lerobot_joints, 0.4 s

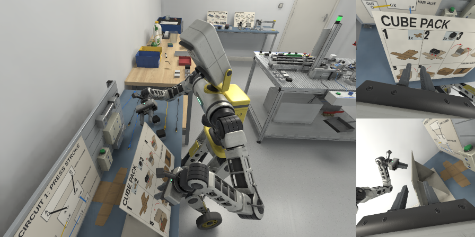R joints 33 36 -33 123 -85 52 -2, 382 3 249, 11 97 -21, 84 -20 -50, 40. L joints -7 53 42 128 -98 98 -10, 360 374 216, 54 -29 -79, -48 -88 0, 24. Torso joints 397. Base. Camera 374 718 834, -17 -76 -62, -98 20 2
{"right_j1.pos": 32.8, "right_j2.pos": 36.5, "right_j3.pos": -32.8, "right_j4.pos": 122.6, "right_j5.pos": -85.1, "right_j6.pos": 52.4, "right_j7.pos": -2.2, "right_grip.pos": 37, "left_j1.pos": -7.4, "left_j2.pos": 52.7, "left_j3.pos": 42.0, "left_j4.pos": 128.0, "left_j5.pos": -98.3, "left_j6.pos": 98.4, "left_j7.pos": -10.3, "left_grip.pos": 21, "t1.pos": 397.3, "forward.pos": 0.0, "left.pos": 0.0, "turn_left.pos": 0.0}

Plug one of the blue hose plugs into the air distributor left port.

{"right_j1.pos": 35.6, "right_j2.pos": 30.3, "right_j3.pos": -38.8, "right_j4.pos": 119.9, "right_j5.pos": -92.7, "right_j6.pos": 50.3, "right_j7.pos": 1.4, "right_grip.pos": 37, "left_j1.pos": -7.4, "left_j2.pos": 52.6, "left_j3.pos": 42.0, "left_j4.pos": 128.0, "left_j5.pos": -98.2, "left_j6.pos": 98.4, "left_j7.pos": -10.4, "left_grip.pos": 21, "t1.pos": 397.3, "forward.pos": -0.1, "left.pos": 0.0, "turn_left.pos": 0.0}
